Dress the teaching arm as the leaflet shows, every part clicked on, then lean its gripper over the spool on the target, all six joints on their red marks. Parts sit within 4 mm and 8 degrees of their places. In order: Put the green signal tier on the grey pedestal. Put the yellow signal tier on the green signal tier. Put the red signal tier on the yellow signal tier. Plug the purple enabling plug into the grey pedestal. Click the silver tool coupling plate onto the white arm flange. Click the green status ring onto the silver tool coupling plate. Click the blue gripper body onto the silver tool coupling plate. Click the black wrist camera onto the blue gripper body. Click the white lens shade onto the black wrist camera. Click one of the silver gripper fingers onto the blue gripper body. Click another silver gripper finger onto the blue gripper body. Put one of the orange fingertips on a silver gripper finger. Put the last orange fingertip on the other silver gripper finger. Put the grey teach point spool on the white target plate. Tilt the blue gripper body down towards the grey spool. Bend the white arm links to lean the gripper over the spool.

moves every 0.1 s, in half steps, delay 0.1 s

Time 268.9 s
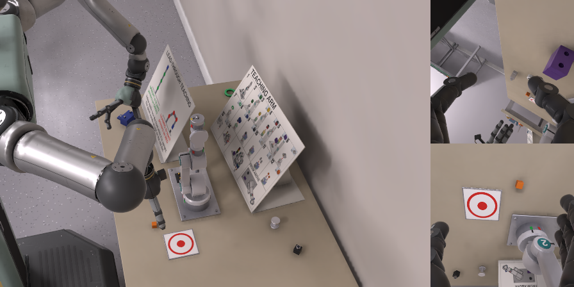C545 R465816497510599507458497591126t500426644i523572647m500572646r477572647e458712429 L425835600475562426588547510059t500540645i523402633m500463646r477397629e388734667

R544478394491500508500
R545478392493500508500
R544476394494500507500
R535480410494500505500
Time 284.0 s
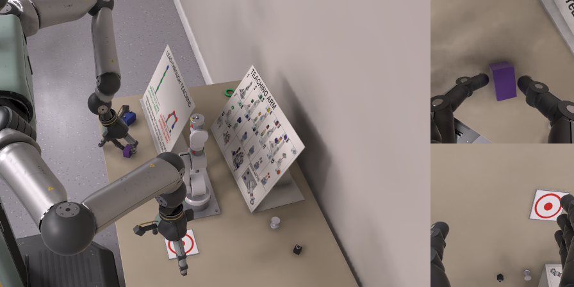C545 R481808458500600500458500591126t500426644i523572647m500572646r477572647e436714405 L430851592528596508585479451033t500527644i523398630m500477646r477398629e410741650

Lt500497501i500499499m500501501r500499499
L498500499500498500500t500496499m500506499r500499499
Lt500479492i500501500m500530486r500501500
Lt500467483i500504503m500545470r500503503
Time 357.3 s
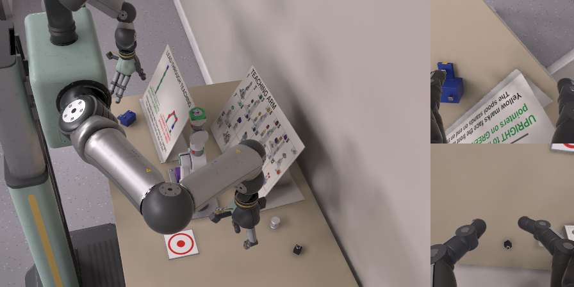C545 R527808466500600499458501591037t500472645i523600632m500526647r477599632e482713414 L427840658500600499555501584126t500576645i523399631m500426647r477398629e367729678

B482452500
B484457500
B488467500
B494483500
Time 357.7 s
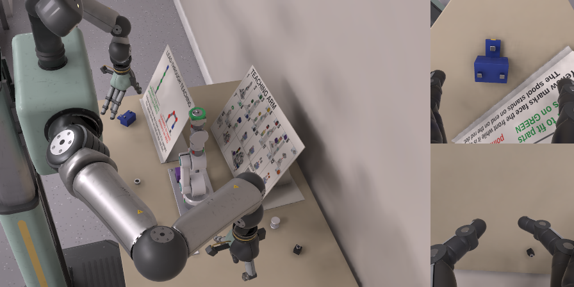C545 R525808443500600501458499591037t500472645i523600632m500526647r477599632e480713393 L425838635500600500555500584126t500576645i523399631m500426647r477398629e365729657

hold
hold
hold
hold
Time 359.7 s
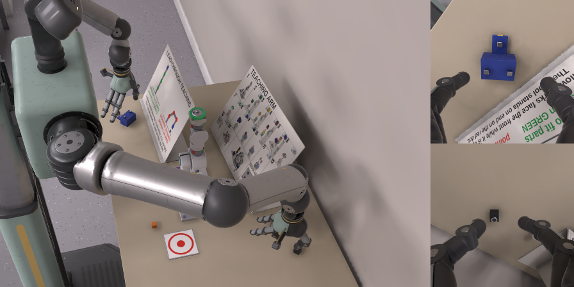C545 R563829481506599514410499543037t500472645i523600632m500526647r477599632e509718425 L426839634500600500555500584081t500554645i523400632m500455647r477397629e365728653

R556542557507472496500 Lt500491500
R537544538505480497500 Lt500499500i500498498m500507499r500501501
R518538518503490497500 Lt500503500m500501500r500501500
R507528506503496497500 L499498498t500500499i500497497
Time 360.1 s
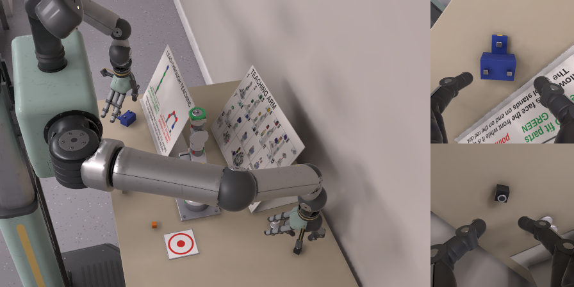C545 R574838492504598519403499525037t500472645i523600632m500526647r477599632e515728442 L426839634500600500555500584070t500548645i523400632m500459646r477397629e366728653

R501514498 Lt500500499i500497497m500499501
L499498498t500494500i500498498m500508500r500499499
Lt500499500i500497497m500499500r500496496
Lt500498500m500499499
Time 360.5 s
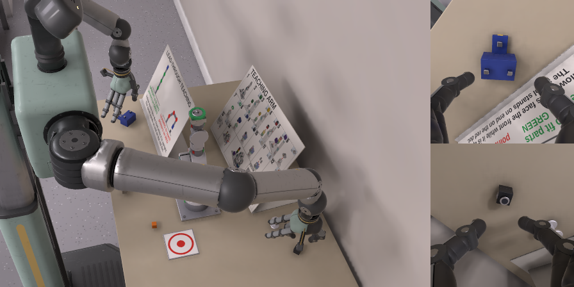C545 R575841492505598520403500524037t500472645i523600632m500526647r477599632e515731444 L426839634500600500555500584067t500547645i523401633m500462647r477402633e366728653

L499502498t500498500m500495500r500496496
L500514494
L501530490
L502538488500498500500
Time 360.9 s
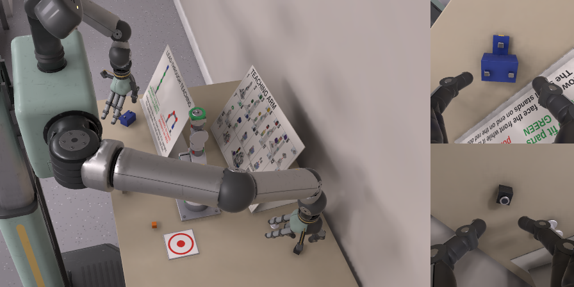C545 R575841492505598520403500524037t500472645i523600632m500526647r477599632e515731444 L426841634500600500555500584069t500545645i523401633m500458647r477402633e367728653

L502536488
L500530492r500496496
L499522496t500498500m500502500r500495496
L498514499t500499500m500501500
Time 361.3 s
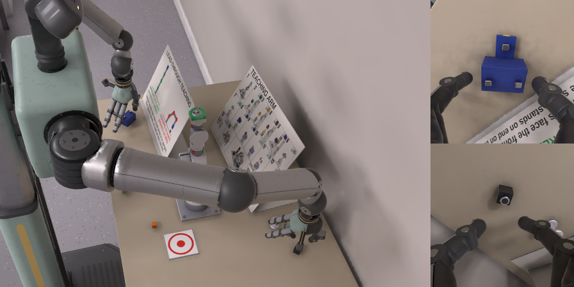C545 R575841492505598520403500524037t500472645i523600632m500526647r477599632e515731444 L426849632500600500554500584069t500544645i523401633m500457647r477402633e374729655

L498508499t500491499i500497498m500514498r500497497
L501502498t500499500i500496496m500501500r500497497
Lt500497500m500503500r500498498
Lm500497501r500497498
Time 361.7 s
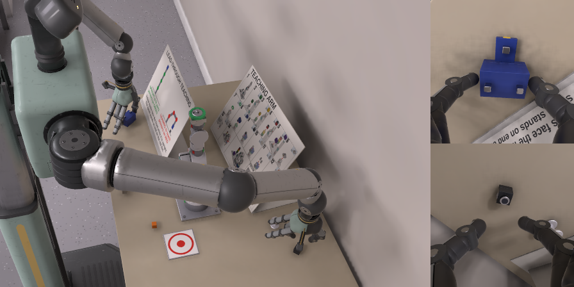C545 R575841492505598520403500524037t500472645i523600632m500526647r477599632e515731444 L426851632500600500554500584059t500540645i523399631m500464646r477401632e376729656

Lt500498500m500502500r500497497
Lt500495500m500505500r500497497
hold
Lt500495500m500505500
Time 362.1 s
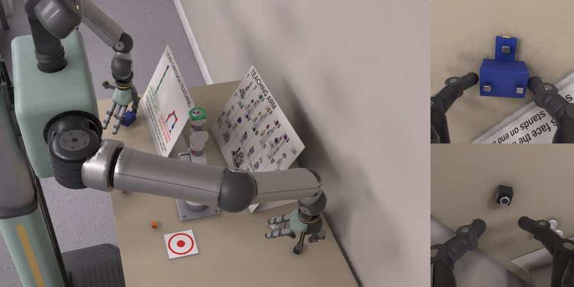C545 R575841492505598520403500524037t500472645i523600632m500526647r477599632e515731444 L426851632500600500554500584055t500538645i523398629m500465647r477398630e376729656

Lt500495500m500505500
Lt500495500m500505500
Lt500494499i500501501m500510498r500501501
Lt500479494i500503503m500532488r500505504
Lt500466487i500505505m500549474r500506505
Lt500462484i500506505m500552470r500506505
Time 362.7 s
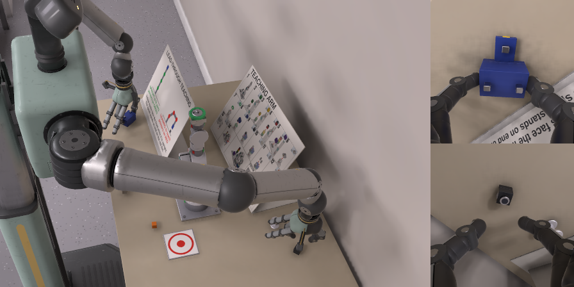C545 R575841492505598520403500524037t500472645i523600632m500526647r477599632e515731444 L426851632500600500554500584047t500534645i523398630m500470646r477399630e376729656

Lt500461483i500506505m500553469r500506505
Lt500462484i500506505r500506505
Li500507505r500507505
Li500507505r500507504
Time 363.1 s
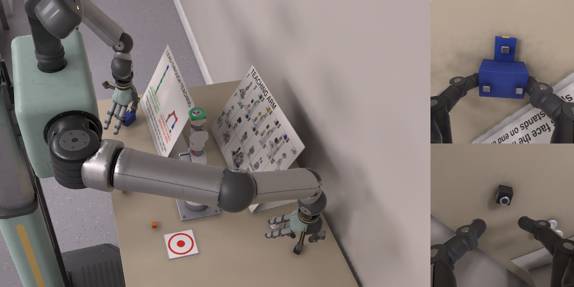C545 R575841492505598520403500524037t500472645i523600632m500526647r477599632e515731444 L426851632500600500554500584045t500532644i523405635m500470646r477406636e376729656

Lr500506504
L499494498i500505503r500506504
L501476498500498500500r500506504
L509452497500496500500r500503502
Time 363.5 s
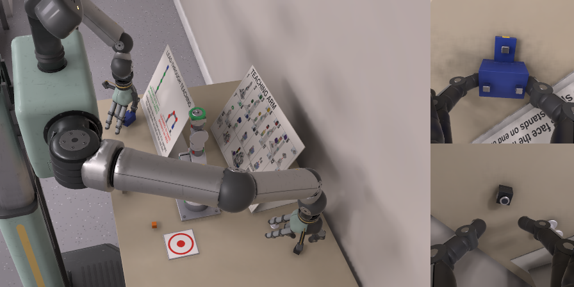C545 R575841492505598520403500524037t500472645i523600632m500526647r477599632e515731444 L426851632500600500554500584045t500532644i523412640m500470646r477413641e375729656

L536428484500492500500i500503501
L564416473500486500500i500503501r500499499
L579412465502484501500i500503502r500498499
L581416460500482500500i500505502r500499499
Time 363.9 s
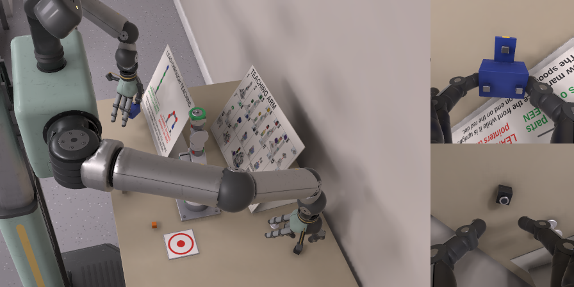C545 R574841492505598520403500524037t500472645i523600632m500526647r477599632e515731444 L434837629500600500548500588045t500532644i523416643m500470646r477416643e376728656

L580416455500480500500
L577414452500480500500i500502501r500499499
L574414449500480500500i500502501r500502501
L570414448500480500500e598452494
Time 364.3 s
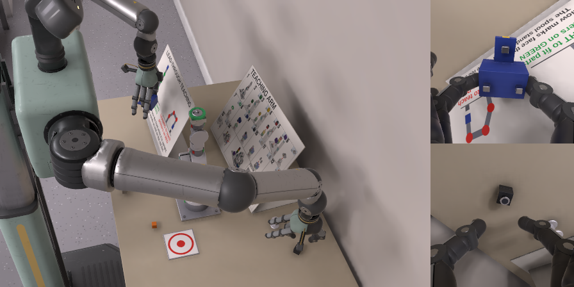C545 R575841492505598520403500524037t500472645i523600632m500526647r477599632e515731444 L452818620500600500535500593045t500532644i523421645m500470646r477415642e395724658

L569410443500480500500e598424486
L565410442499478502500e597400471
L562410439498478501500e584386458
L558410440498480499500e567392451
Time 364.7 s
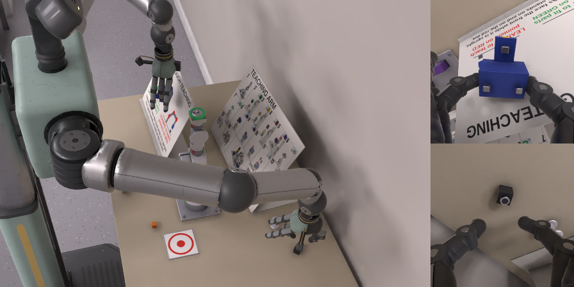C545 R575841492505598520403500524037t500472645i523600632m500526647r477599632e515731444 L467800609500600500520500598045t500532644i523422645m500470646r477417643e415709655

L554410437500480500500e558400446
L553408434500480500500e556412439
L552408430498480499500e548422437
L547410426498482499500e540422430
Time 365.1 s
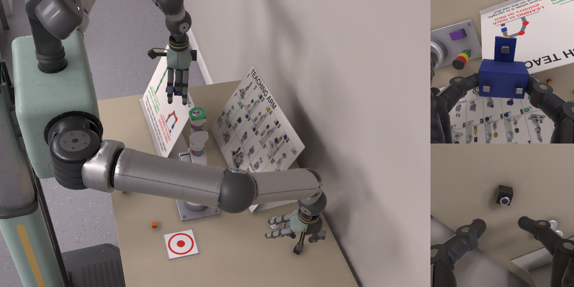C545 R575841492505598520403500524037t500472645i523600632m500526647r477599632e515731443 L480780596500600500505500600045t500532644i523422645m500470646r477417643e428686643

L543414425498484499500e537434432
L540412422498484499500e533436424
L536416421500484500500e527436418
L535416417500484500500e527446418
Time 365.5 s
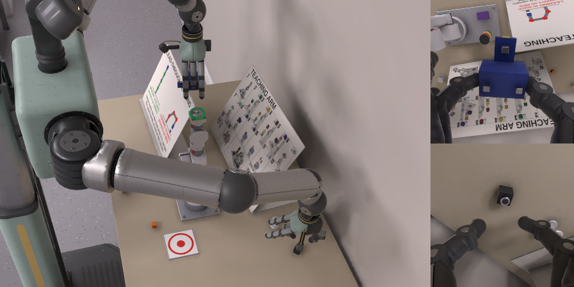C545 R575841492505598520403500524037t500472645i523600632m500526647r477599632e515731443 L490761580500600500491500600045t500532644i523422645m500470646r477417643e435670628

L533420412498486499500e530458419
R498498499 L530426409498488499500e521452410
L524434405498490499500e518456405
L522442400498490499500e523472409
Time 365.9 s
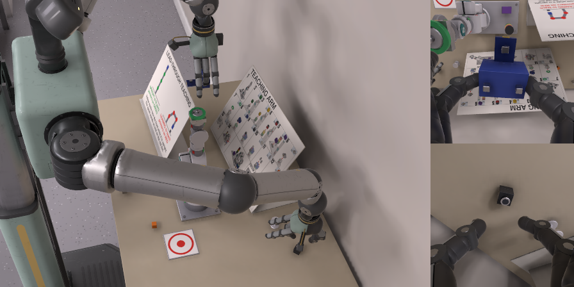C545 R575841492505598520403500524037t500472645i523600632m500526647r477599632e515731443 L498744561500600500481500598045t500532644i523422645m500470646r477417643e440659609

L514470412500492500500
L508496431500494500500
L503516463
L499522489
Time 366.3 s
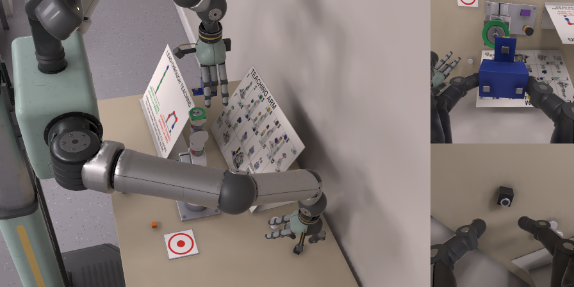C545 R575841492505598520403500524037t500472645i523600632m500526647r477599632e515731443 L502736542500600501474499597045t500532644i523422645m500470646r477417643e445655593

L496516501
hold
hold
hold
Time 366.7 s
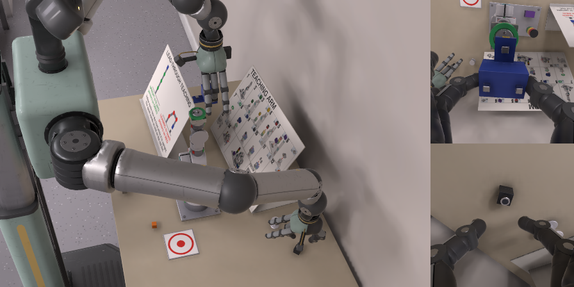C545 R575841492505598520403500524037t500472645i523600632m500526647r477599632e515731443 L503740540500600500474500597045t500532644i523422645m500470646r477417643e447657593

hold
L497498503
L496498505
L494498505
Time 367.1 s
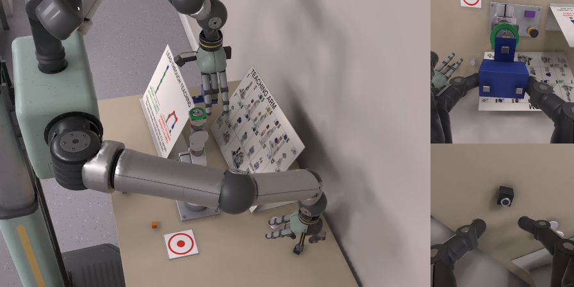C545 R575841492505598520403500524037t500472645i523600632m500526647r477599632e515731443 L503740540500600500474500597045t500532644i523422645m500470646r477417643e447657593

hold
hold
hold
L482502497
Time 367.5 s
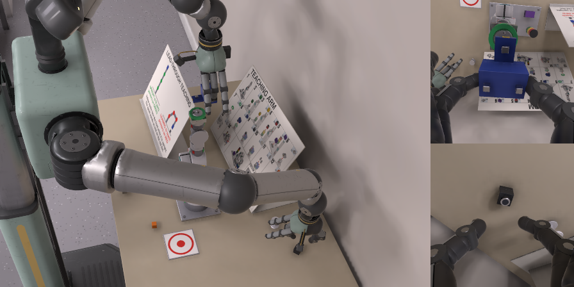C545 R575841492505598520403500524037t500472645i523600632m500526647r477599632e515731443 L502740540500600500474500597045t500532644i523422645m500470646r477417643e447657593

L467506492
L461510490498498499500
L463514491
L476522495
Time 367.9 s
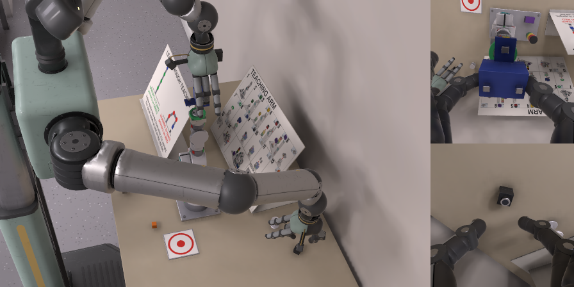C545 R575841492505598520403500524037t500472645i523600632m500526647r477599632e515731443 L496742538500600499473501596045t500532644i523422645m500470646r477417643e447657596

L492528500e510508501
L498524501e509506498
L498514501e509506498
L496506501e506506500
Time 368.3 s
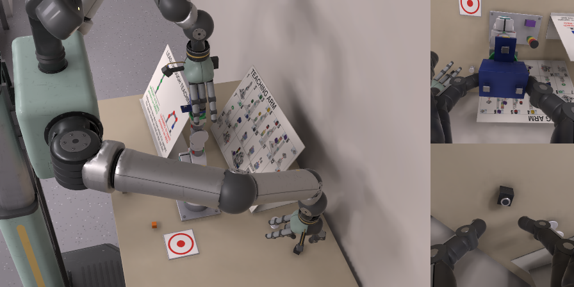C545 R575841492505598520403500524037t500472645i523600632m500526647r477599632e515731443 L495747538500600499473501596045t500532644i523422645m500470646r477417643e448659597

Le504504499
hold
hold
L498506501
L498512501500498500500
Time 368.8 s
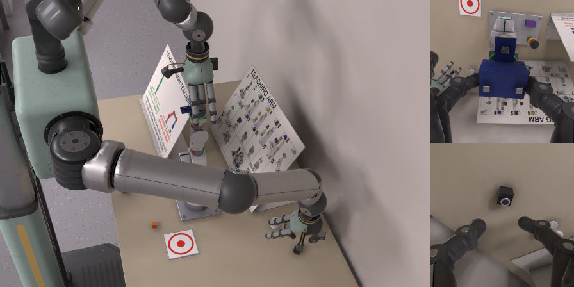C545 R575841492505598520403500524037t500472645i523600632m500526647r477599632e515731443 L494748538500600499473501596045t500532644i523422645m500470646r477417643e448659597

L497512503
L498510501
L498504501
hold
